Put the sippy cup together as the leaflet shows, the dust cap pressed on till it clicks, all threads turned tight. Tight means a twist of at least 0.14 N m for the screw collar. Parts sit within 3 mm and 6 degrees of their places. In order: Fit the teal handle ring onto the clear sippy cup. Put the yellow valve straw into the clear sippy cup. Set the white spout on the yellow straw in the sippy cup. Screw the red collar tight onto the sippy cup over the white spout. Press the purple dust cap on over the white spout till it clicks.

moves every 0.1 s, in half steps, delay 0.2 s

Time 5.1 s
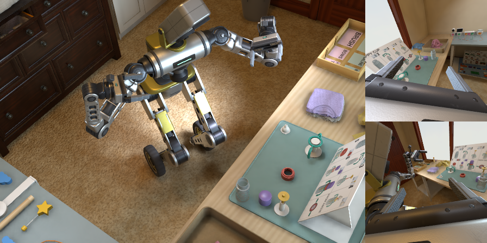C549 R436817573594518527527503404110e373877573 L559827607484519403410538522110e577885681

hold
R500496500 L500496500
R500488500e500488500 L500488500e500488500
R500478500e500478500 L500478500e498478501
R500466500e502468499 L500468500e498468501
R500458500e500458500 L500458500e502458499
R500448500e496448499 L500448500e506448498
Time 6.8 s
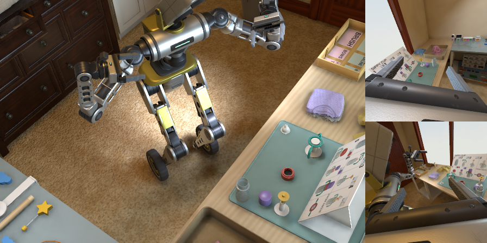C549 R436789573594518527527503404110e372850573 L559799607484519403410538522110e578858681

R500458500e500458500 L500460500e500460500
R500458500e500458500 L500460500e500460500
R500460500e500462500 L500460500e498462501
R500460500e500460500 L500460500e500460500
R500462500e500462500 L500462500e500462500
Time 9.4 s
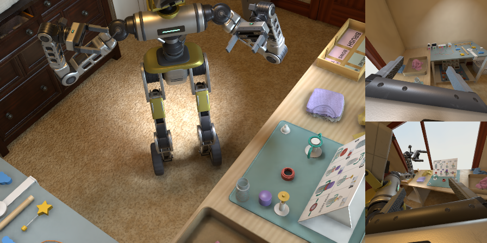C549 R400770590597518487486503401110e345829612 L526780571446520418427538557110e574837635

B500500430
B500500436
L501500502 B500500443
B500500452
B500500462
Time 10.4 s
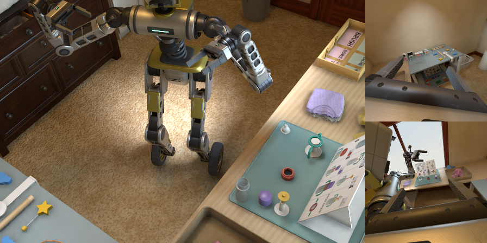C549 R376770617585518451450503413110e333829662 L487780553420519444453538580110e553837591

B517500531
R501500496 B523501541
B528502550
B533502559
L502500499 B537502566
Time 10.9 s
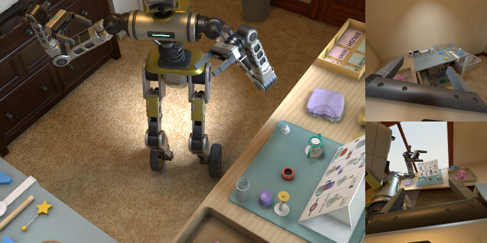C549 R380770600590518461460503409110e332829644 L497780549426520435445538574110e557838593

B539502572
B541503575
B542503577
R502500499 B543503577
L502500499 B542503576
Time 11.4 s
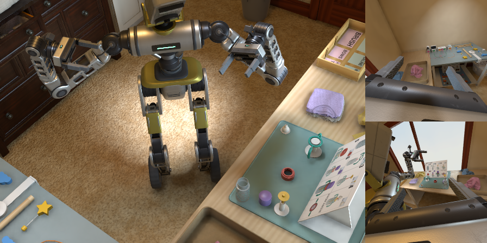C549 R397770561597518486485503401110e339829593 L524779542446519418427538557110e569837601

B540503573
B537503568
B533502561
L498500501 B529501553
B524501543
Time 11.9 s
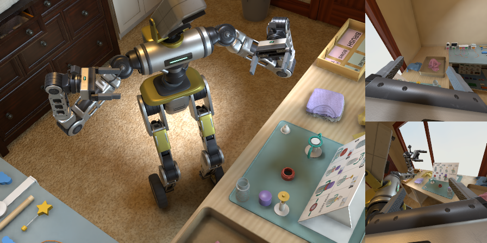C549 R426770527597519513513503401110e361829540 L553780543470519407414538535110e581838612

B518501533
B512500522
L498498501 B506500511
R496500501
L498500499
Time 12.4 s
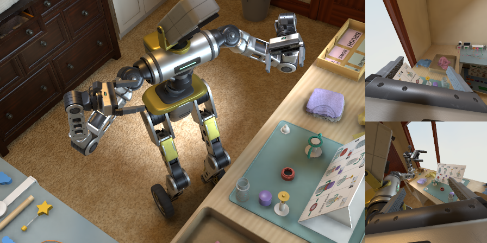C549 R443770514595519526526503403110e379829515 L566780546483519403411538524110e585838620

hold
hold
hold
hold
R512522497500502500474
R527550491
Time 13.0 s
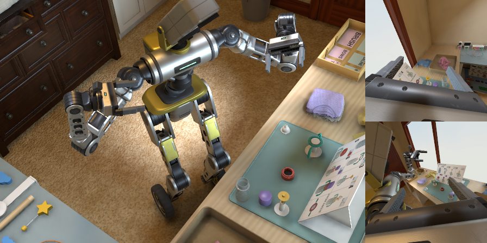C549 R442770514595518526526503403110e379829515 L566780546483519403411538524110e585837620

R538572488500504500500
R544588486500506500500
R546594486499506498500
R547596483498506501500
R547596483498506501500
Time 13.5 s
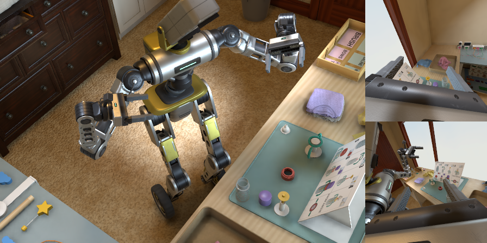C549 R450784511596518523523503403084e385843519 L566780546483520403411538524110e585837620

R545596484500506500500
R545596484500506500500
R547596483498506501500
R548596485498508501500
R548596485500508500500
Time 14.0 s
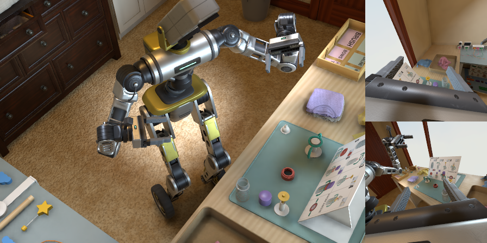C549 R463811507597517518518502402084e395861535 L566780546483520403411538524110e585837620

R547594483500506500500e534530557
R547594483500506500500e534526551
R548594485500506500500e529520548
R550594485499506502500e530516542
R550594485499508502500
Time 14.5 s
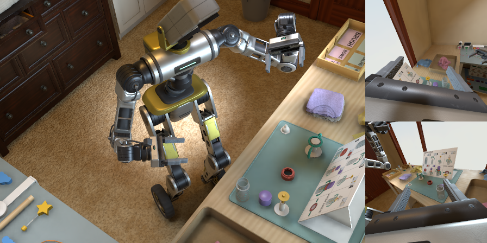C549 R476837503598516512512501401084e404871551 L566780546483520403411538524110e585837620

R552594484500508500500
R552592486500506500500
R554590486500506500500
R556590485498506501500e543508514
R559588487498506501500e548506508
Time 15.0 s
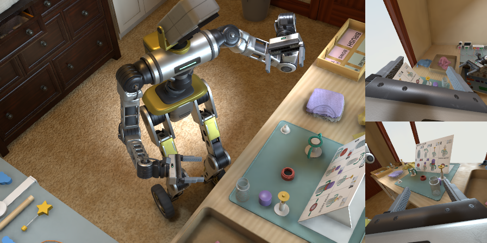C549 R490862499598516506506501400084e412874560 L566780546483519403411538524110e585837620

R563584488500506500500e548502502
R563576489500508500500
R556558493
R545538497500504500500
R524518498
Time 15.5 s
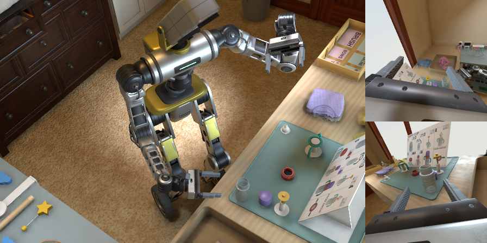C549 R507886495599515500500500400084e425875562 L566780546483520403411538524110e585837620

hold
R500500500
hold
hold
L499500498
L498504494502502499500
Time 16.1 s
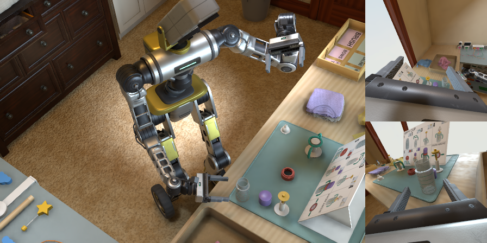C549 R513891495599515499498500400084e429875561 L566780546483519403411538524110e585837620

L495506489504504499500
L493510483506504500500e507488502
L491516475510506499500e510484506
L490522472512508499500e510482506
L491528467514508498500e510480506
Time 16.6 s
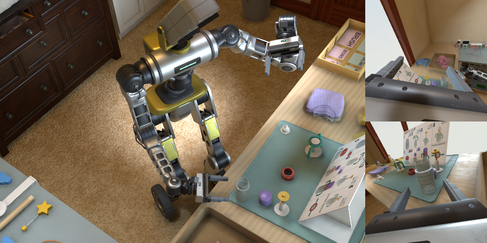C549 R513891495599515498498500400084e429875561 L565782543480523405411537527110e586836619

L493534465516508500500e510478506
L494542462516506500500e510476508
L496550462519506501500e511476510
L500558463523506500500e511472511
L507568463523504500500e510472514
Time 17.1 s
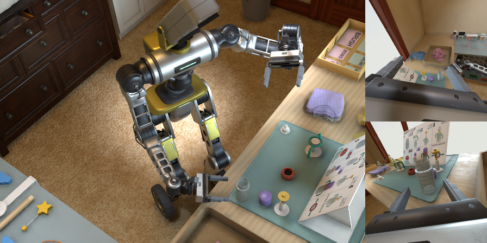C549 R513891495599515498498500400084e429875561 L562791533474537411414533539110e589831621

L514578467525500502500e510472516
L522584474526496504500e508472516
L530590480525494502500e507472519
L538598488527494501500e508468521
L547600498528490503500e508466521
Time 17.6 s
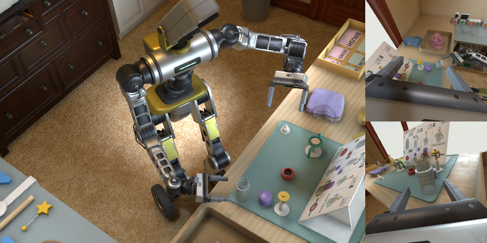C549 R513891495599515498498500400084e429875561 L566812524472556422414521546110e591823624

L554602509528488503500e505474526
L559604520525486502500e502476524
L561602529525484500500e501476529
L564600537525482500500e500480525
L566594545523482500500e500478523
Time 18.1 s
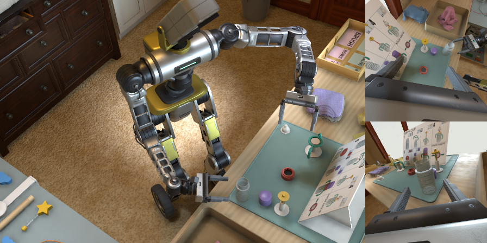C549 R513891495599515498498500400084e429875561 L580840526478574436409508540110e593815631

L563586552521484501500e498482525
L560580555518484499500e498484523
L554572556516484500500e497486521
L548562556514486498500e497490519
L543554553514486498500e496494518
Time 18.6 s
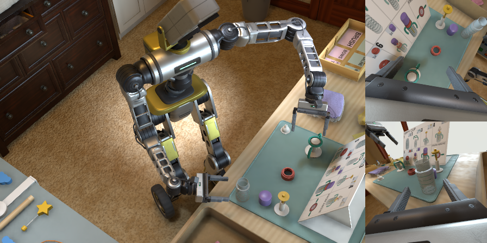C549 R513891495599515499498500400084e429875561 L597864539487585449404502526110e593810637

L535544547512488499500e497494513
L527534538508492500500e497494513
L520524528506494498500e498496509
L513514519504496499500e499498504
L504506509
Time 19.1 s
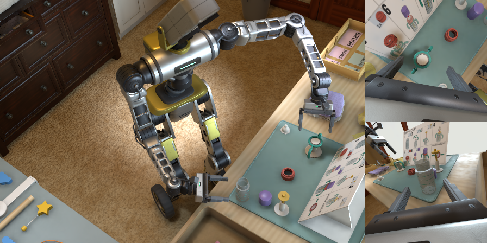C549 R513891495599515498498500400084e429875561 L607876552493590457401500516110e592808642

L501502502
hold
hold
R520506499 L499516490500500500470
R543510499 L501534481
R557512497e524496479 L502546477
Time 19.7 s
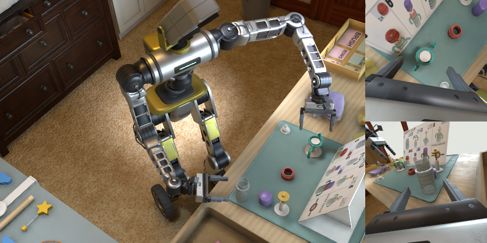C549 R513891495599515499498500400084e429875561 L608877553494591458401500515110e592808643

R556510500e521494476 L502546477
R549510499499500502500e522494482 L499542482
R541506499e518494483 L500532485
R525504500e507496488 L500518492
hold
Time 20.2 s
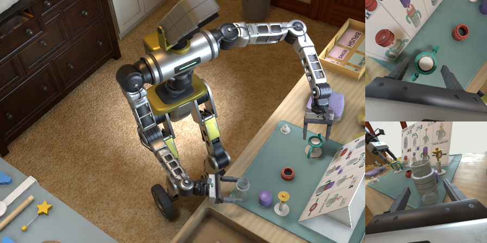C549 R526894494599516499499500400084e435874556 L608888548494591458401500515080e593813635

hold
hold
R498500501500500500464 L500500500500500500474
hold
hold
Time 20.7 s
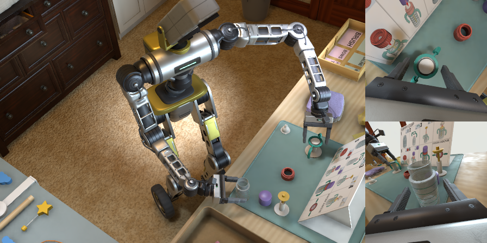C549 R530894494599516499499500400084e436873554 L608891547494591458401500515080e593814634

hold
hold
L500500500500500500493
L500500500500500500504
hold
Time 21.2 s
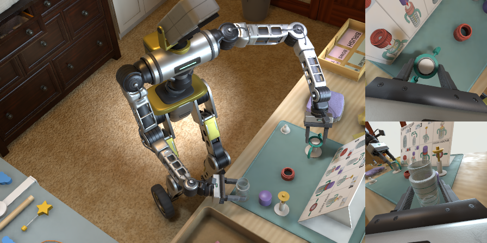C549 R529894494599516499499500400055e436873554 L608891547494591458401500515059e593814634

L500496500
L500476500500498500500
R500500500500500500490 L498452499500496500500
L485430490500492500500
L469418477500486500500
L450426466500484500500
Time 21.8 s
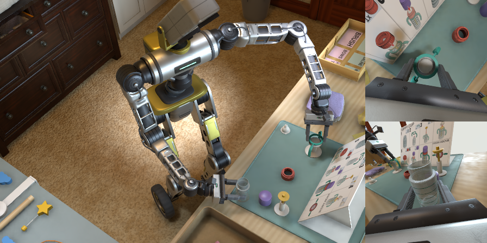C549 R529894494599516499499500400055e436873554 L608885547494591458401500513059e593812635

L434442453500484500500
L422458446501484502500
L417468443501484502500e507500447
L415480444500484500500e505498433
L412488442500484500500e500504423
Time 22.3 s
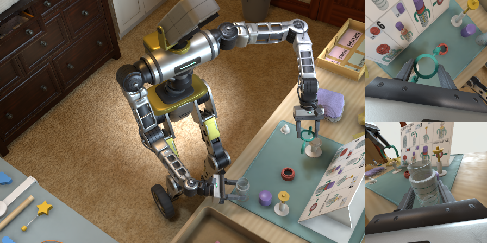C549 R529894494599516499499500400055e436873554 L593868536500591458400500499059e594809631

L412494442500482500500
L412498442501482502500
L412502442501484502500
L414506442500484500500
L414510442500484500500
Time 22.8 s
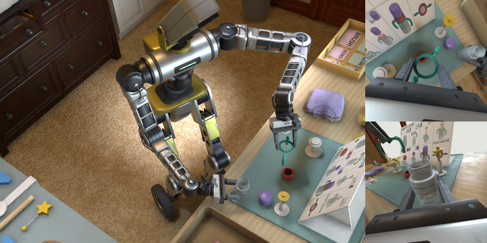C549 R529894494599516499499500400055e436873554 L569865521507591459401500484059e593811610

L413514444498482501500
L413516444498482501500
L415520444500484500500e441514410
L417524445500484500500e434512414
L422528448500486500500
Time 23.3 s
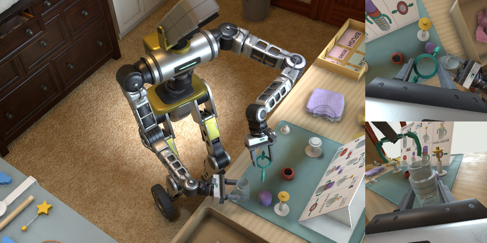C549 R529894494599516499499500400055e436873554 L545867505513591460405500468059e582816584

L440532462500488500500
L463530479498492501500
L485520491
hold
L500500500
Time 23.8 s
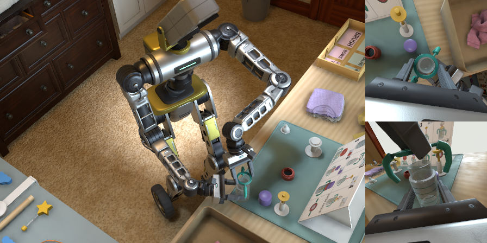C549 R529894494599516499499500400055e436874554 L528875494518591462410500457059e567821568

hold
L500500500502500501500
L501508498514500507500
L500516494526500512500
L499518496523500510500
L498514501514500507500
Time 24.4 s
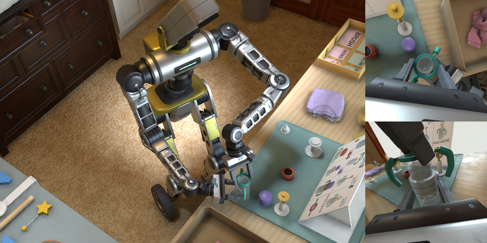C549 R529894494599516499499500400055e436874554 L527877493516593466410500457059e565821567

L496510507
L495504512498500499500
L498506509486500493500
R501500498 L499510504479500491500
L499516498481500491500
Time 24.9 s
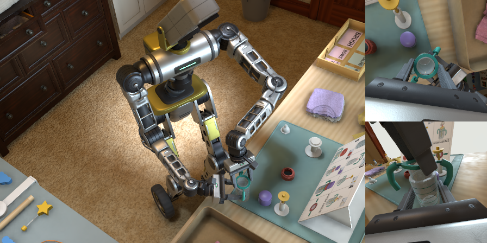C549 R529894495599516499499499400055e436874555 L527880494512596476410500457059e563822565

L501520496486500493500
L499518496
L499514498498500499500
L500508500
hold
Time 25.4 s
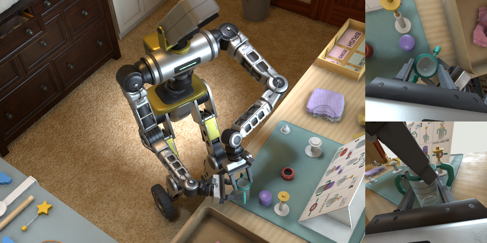C549 R529894494599516499499500400055e436874554 L527884493518591463410500457059e565825568

hold
hold
L500500500500500500515
hold
hold
hold
